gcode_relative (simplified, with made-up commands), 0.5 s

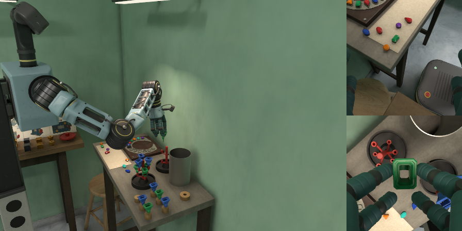R 523 -262 219, 12 -15 -98, -73 -69 2, 22, tips 19 -18 131, 19 20 131, -19 16 130, -19 -16 130. L 312 283 156, 28 -76 -59, -93 -37 5, 112, tips 19 66 131, 19 -66 131, -19 -66 131, -19 66 131. Base. Camera -127 -1200 741, 57 74 -36, 80 -61 2

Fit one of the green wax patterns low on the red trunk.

T1 G91 G1 X37.2 Y-2.2 Z-82.4 A-0.2 B0.1 C-16.8 S7.2
T2 G91 G1 X0.0 Y0.3 Z-0.1
